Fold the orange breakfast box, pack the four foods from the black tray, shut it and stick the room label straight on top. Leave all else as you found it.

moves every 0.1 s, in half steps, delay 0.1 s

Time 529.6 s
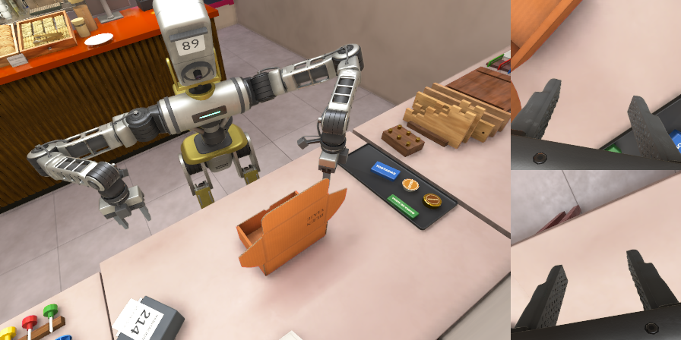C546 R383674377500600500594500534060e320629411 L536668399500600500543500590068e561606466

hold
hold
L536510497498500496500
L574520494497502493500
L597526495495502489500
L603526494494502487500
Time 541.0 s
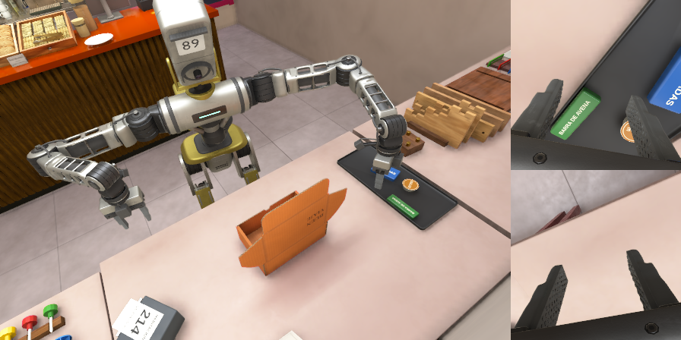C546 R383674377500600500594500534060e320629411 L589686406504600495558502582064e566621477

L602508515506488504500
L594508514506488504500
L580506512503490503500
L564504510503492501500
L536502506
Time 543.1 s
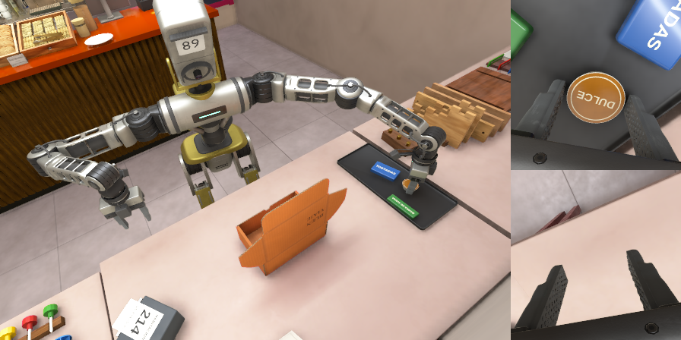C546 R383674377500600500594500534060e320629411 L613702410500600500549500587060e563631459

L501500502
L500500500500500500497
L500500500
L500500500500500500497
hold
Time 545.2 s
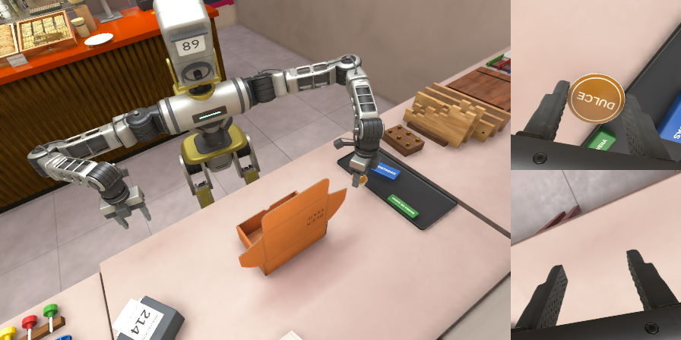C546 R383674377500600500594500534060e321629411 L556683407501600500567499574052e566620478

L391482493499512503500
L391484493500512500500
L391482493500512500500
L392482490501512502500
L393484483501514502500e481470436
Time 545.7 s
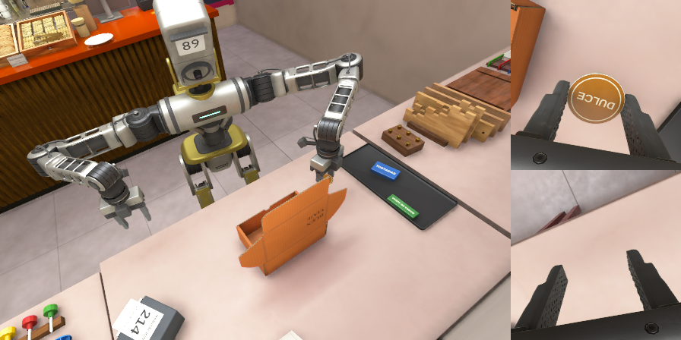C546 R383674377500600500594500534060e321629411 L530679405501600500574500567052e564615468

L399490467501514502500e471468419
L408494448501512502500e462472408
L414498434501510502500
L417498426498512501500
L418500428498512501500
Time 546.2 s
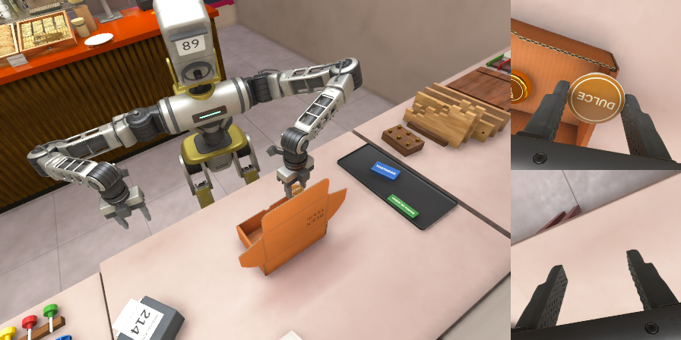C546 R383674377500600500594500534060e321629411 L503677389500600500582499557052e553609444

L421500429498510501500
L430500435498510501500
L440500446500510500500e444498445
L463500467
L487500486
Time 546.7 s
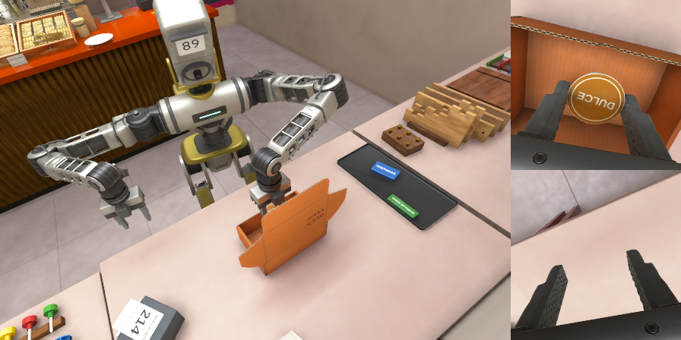C546 R383674377500600500594500534060e321629411 L488677376501600501586499551052e538609427

hold
L502498499498500501500
L500500500
hold
hold
L500506500
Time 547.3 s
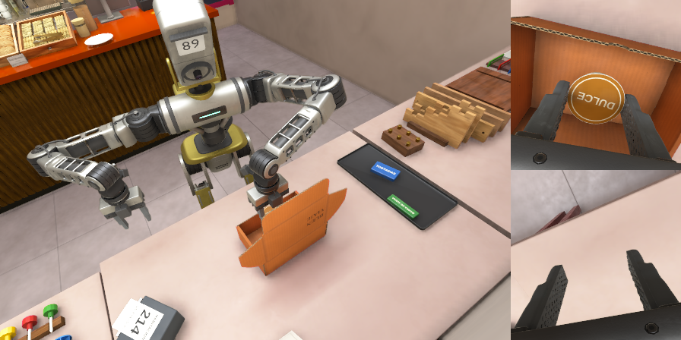C546 R383674377500600500594500534060e321629411 L488677376500600500586500551052e538609427

L500514500
L499528498
L501544497
L501566497
L500580500
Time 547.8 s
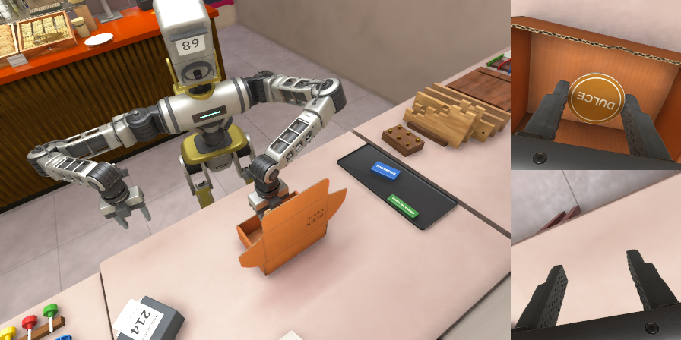C546 R383674377500600500594500534060e320629411 L488685376500600500586500551052e538614425

L500576500
L500560500
L500544500
L500530500500500500508
L500514500
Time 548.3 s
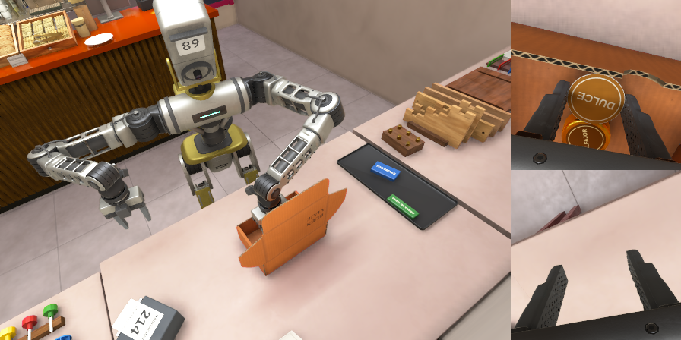C546 R383674377500600500594500534060e320629411 L488701376500600500586500551057e537622422

L500504500
hold
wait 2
L500462500e503476505
L501422502e506454513
L508400507e516444526
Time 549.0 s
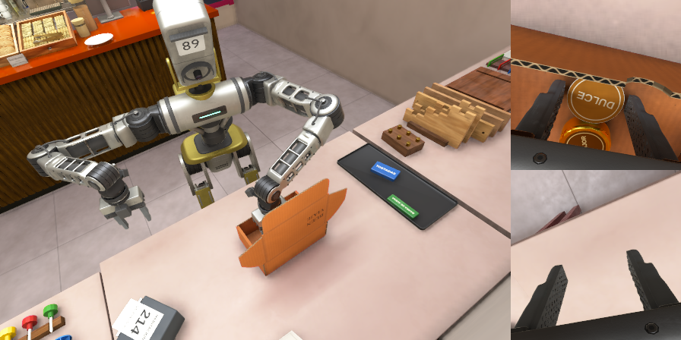C546 R383674377500600500594500534060e321629411 L488695376500600500586500551060e537617424

L520406519497500499497e525450535
L547436540497500497497e545462554
L570468560494500496500e562480573
L581492571494500496500e569490587
L584498572494500496500
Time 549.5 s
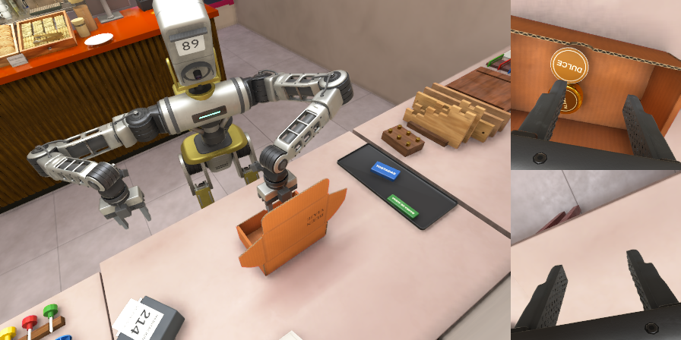C546 R383674377500600500594500534060e320629411 L500680386502600496586500551057e550609440

L587502565493500494500
L594504556493500494497
L602506535493500494500
L607508512493500494500
L611510497493500494500
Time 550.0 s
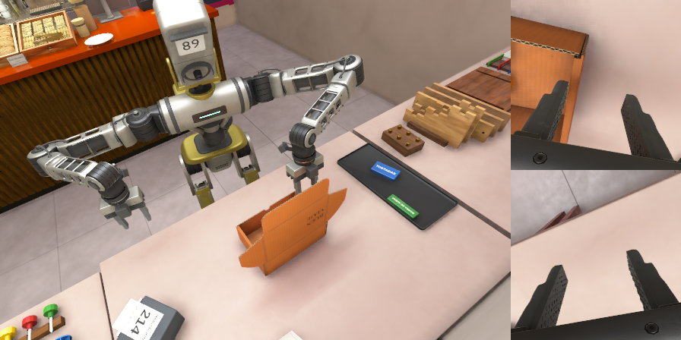C546 R383674377500600500594500534060e320629411 L525681399506599489586500551054e563614465

L612512490493500494497e514518553
L612512490490500493500e509514549
L611510488490500493500
L612510490492500493500
L611510488493500494497
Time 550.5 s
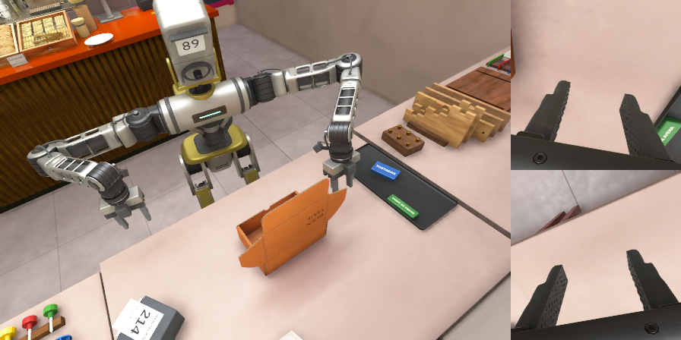C546 R383674377500600500594500534060e320629411 L555684397511598481586500551051e566619477

L611510488491500495500
L610510489490498493500
L606510491490498493500
L601510491491500495500
L586508491493500494500e499500489
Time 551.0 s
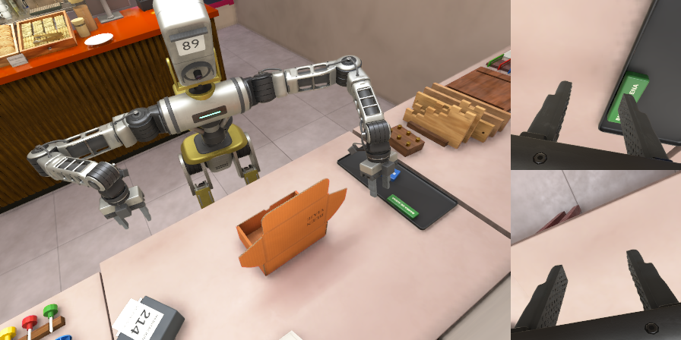C546 R383674377500600500594500534060e320629411 L584687394515595474586500551048e566623479

L566504491494500496497
L538502496497500497500
hold
hold
hold
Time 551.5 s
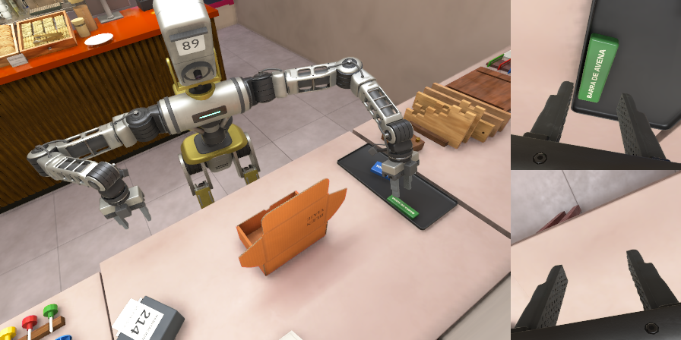C546 R383674377500600500594500534060e320629411 L596688393517594471586500551045e566623477

hold
hold
L503522492
L507544486
L508552483
L509546485500500500497
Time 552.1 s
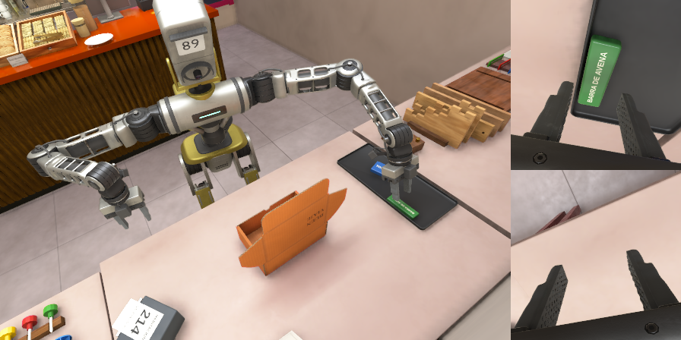C546 R383674377500600500594500534060e321629411 L597694391517594471586500551045e566624473

L508538488
L505528491
L502514495
hold
L500502500
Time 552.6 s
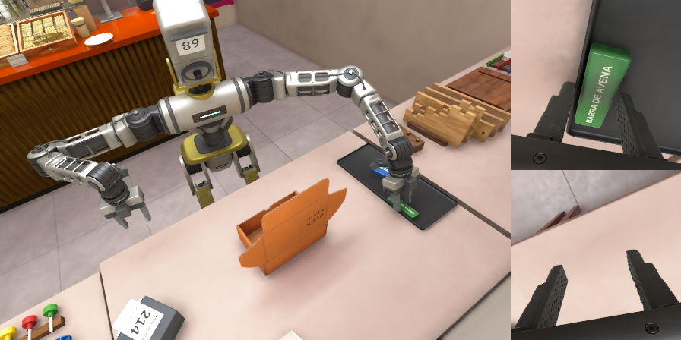C546 R383674377500600500594500534060e320629411 L598701389517594471586500551042e565627469

L500502500500500500497
hold
L501502502500500500497
hold
L501502502500500500497
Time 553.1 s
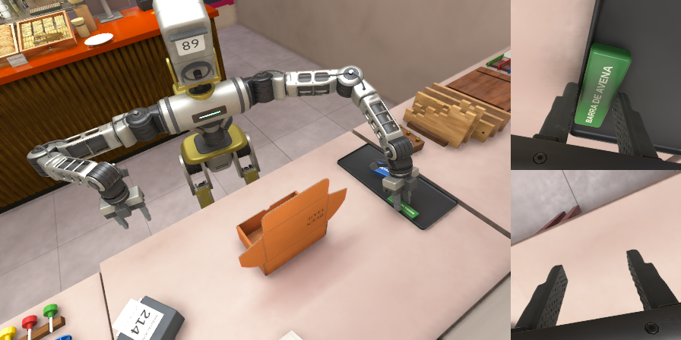C546 R383674377500600500594500534060e320629411 L598701389517594471586500551036e565627469

hold
L500502500500500500497
hold
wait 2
L496474502
L490448507
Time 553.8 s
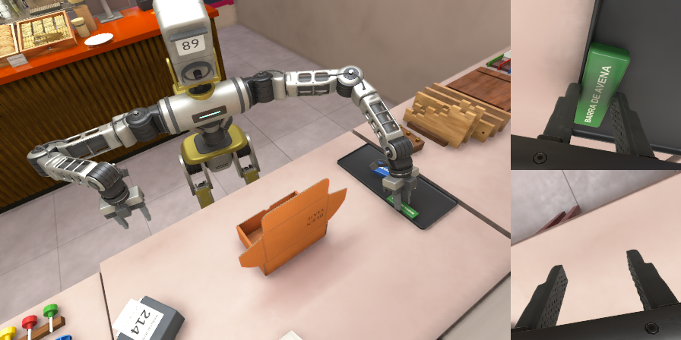C546 R383674377500600500594500534060e320629411 L598701389517594471586500551032e566626470

L465438525
L437450549
L420460561
L416466561
L414470562
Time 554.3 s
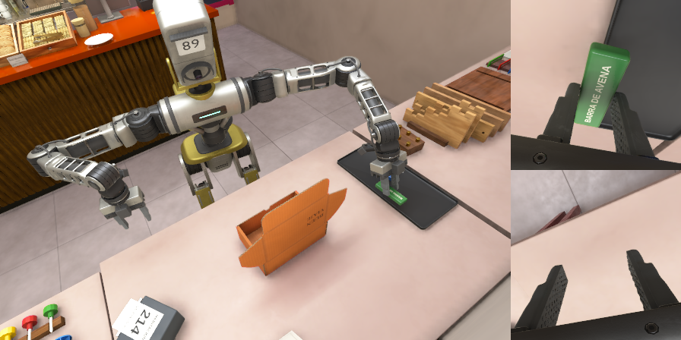C546 R383674377500600500594500534060e321629411 L584688400518594470586500551032e566625489

L415470564
L413470564
L412472563
L408474549
L403478529
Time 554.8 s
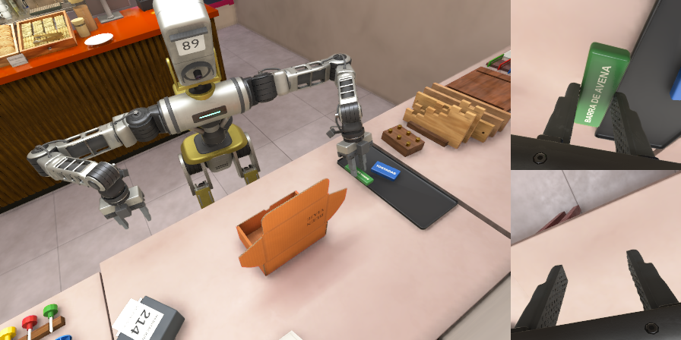C546 R383674377500600500594500534060e321629411 L561680416518594470586500551032e563630504

L405486489
Re500502500 L407494455e519450408
L410498434
L413498430
L411502431
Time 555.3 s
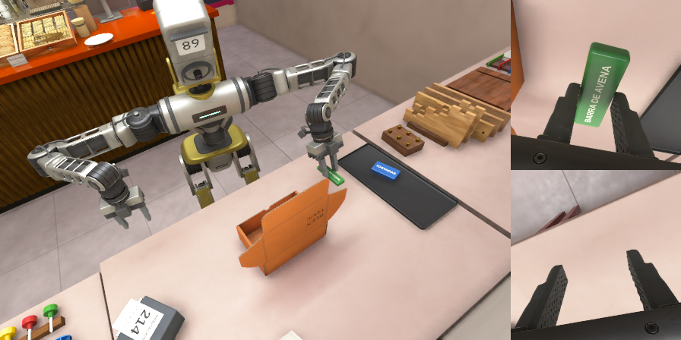C546 R383674377500600500594500534060e321630411 L537677408518594471586500551032e566619481

L413500430
L415498429e462460374
L415498429e455466384
L415500431e444476389
L414500432e439484396
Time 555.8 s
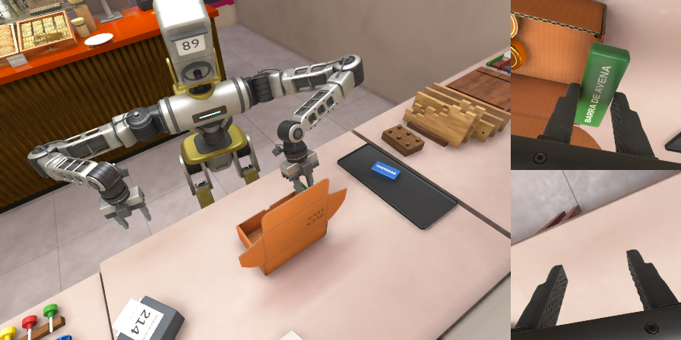C546 R383674377500600500594500534060e321630411 L513677389518594471586500551032e556609448

L413498430e433490403
L413498430e429496412
L416500433e426500422
L420500436
L429498440
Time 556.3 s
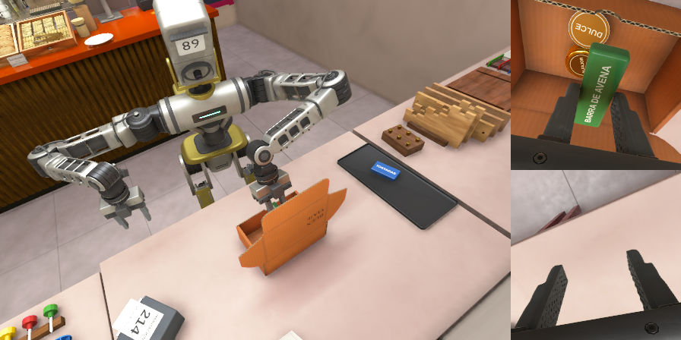C546 R383674377500600500594500534060e321629411 L491677371518594471586500551032e536608425

L441500452
L467500471
hold
L500498500
hold
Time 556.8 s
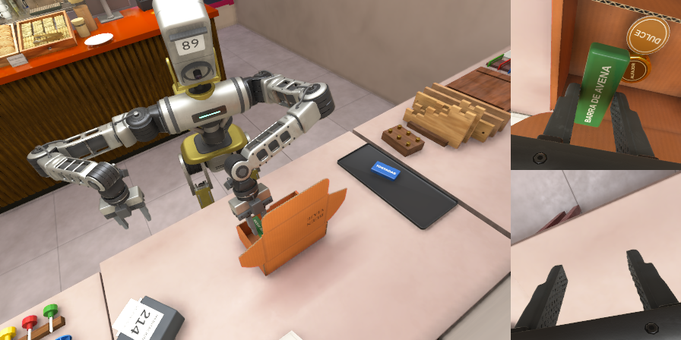C546 R383674377500600500594500534060e321629411 L480677363517594471586500551032e528610419

hold
hold
L502508499
L502524499
L500554500
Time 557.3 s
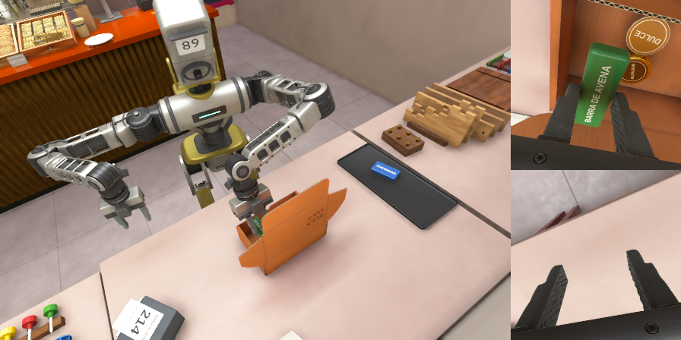C546 R383674377500600500594500534060e321629411 L480681363517594470586500551032e528611419

L500580500
L500586500
L500574500
L500556500
L500542500500500500508
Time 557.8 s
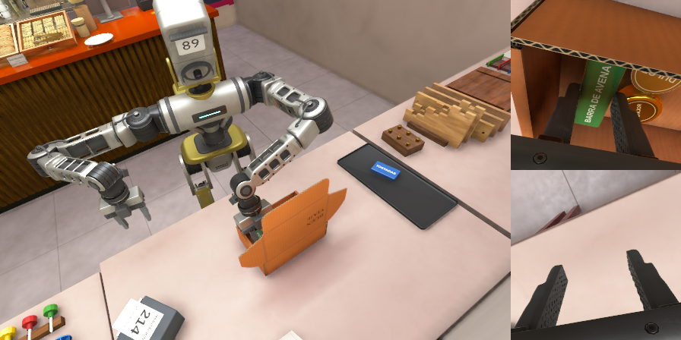C546 R383674377500600500594500534060e321629411 L480699363517594471586500551032e527621416

L500522500
hold
hold
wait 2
L500464500
L503426501
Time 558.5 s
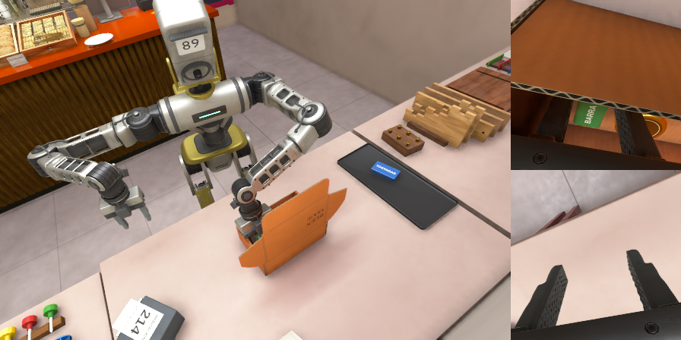C546 R383674377500600500594500534060e321630411 L480701363517594471586500551040e527621416

L511404506500498500500
L525410515503498501503e527442529
L554440530503496503500e549460544
L580476545506496504500e571484558
L594498551507494506500
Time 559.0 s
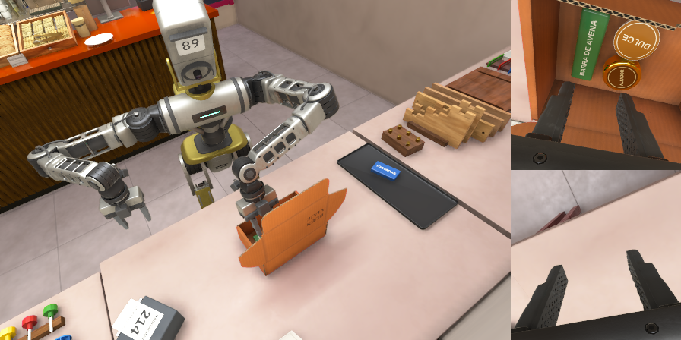C546 R383674377500600500594500534060e321630411 L489681367517595472585500553043e538611426

L595504553507494506504
L593508554506494504500
L595508553508494503503
L595506553508494503500
L595506553507496506500e549512587
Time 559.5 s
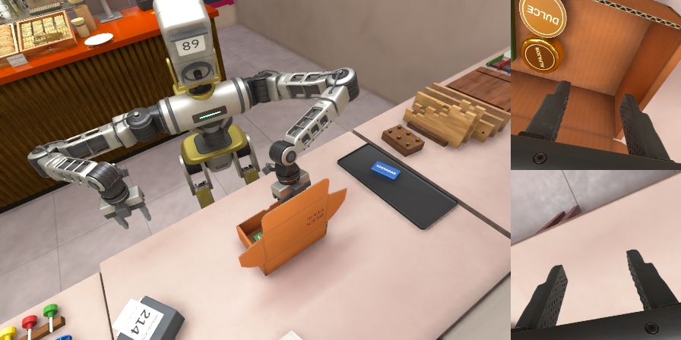C546 R383674377500600500594500534060e321630411 L514682381514597479582501557050e556613447

L593508554507496506500e539510585
L593506554506494504504
L593506554506494504500
L595506553506494504500
L594506551508494503500
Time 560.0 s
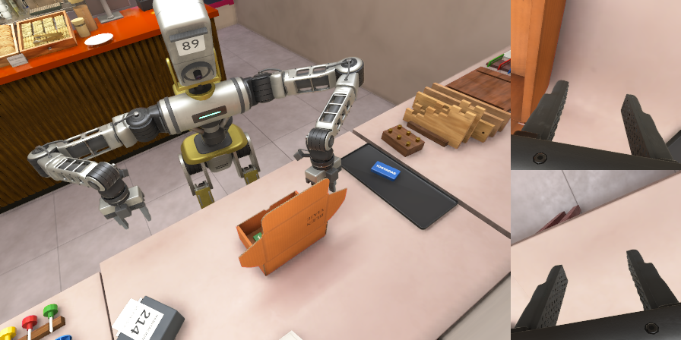C546 R383674377500600500594500534060e321630411 L539684396510598485579502561054e565618471

L594506551509494505505
L594506551507494506500
L595506553506494504500
L593506554506494504500
L593506554506494504505
